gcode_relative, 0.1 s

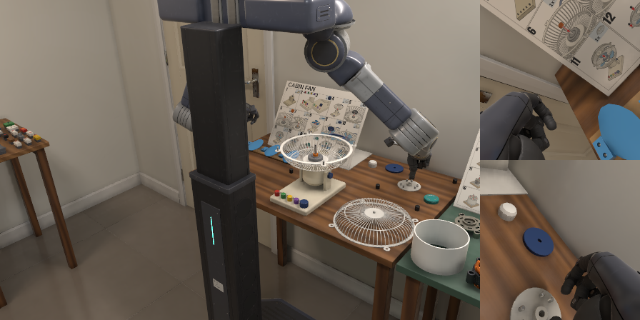R 537 -279 47, 6 3 -100, 91 40 7, 16, tips 17 25 107, 18 69 107, 6 43 74, -10 41 66, -21 39 60. L 443 441 96, 1 29 -96, -100 3 0, 27, tips 16 -18 106, 16 -76 107, 7 -44 74, -10 -40 66, -22 -39 59. Base. Camera -843 -822 811, 63 64 -44, 69 -72 -6

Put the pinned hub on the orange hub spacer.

T1 G91 G1 X-0.5 Y0.2 Z-6.2 A0.0 B0.0 C0.0 S16.1
